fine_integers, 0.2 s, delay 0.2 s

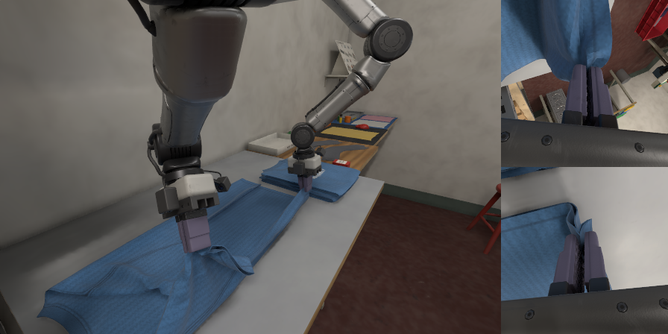R -84 -213 868, -15 0 -99, -99 0 15, 5. L -106 279 968, -49 27 -83, -86 1 51, 3. Base. Camera -372 499 1232, 54 -75 -37, -81 -59 0
-8445,-21282,86841,21400,-21425,-1684,547,-10648,27946,96816,19214,-20880,-8319,265,0,0,0

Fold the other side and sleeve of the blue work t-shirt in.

-5959,-21252,87014,20383,-20409,-3463,680,-3765,27998,97177,18647,-20338,-8735,68,0,2,-2
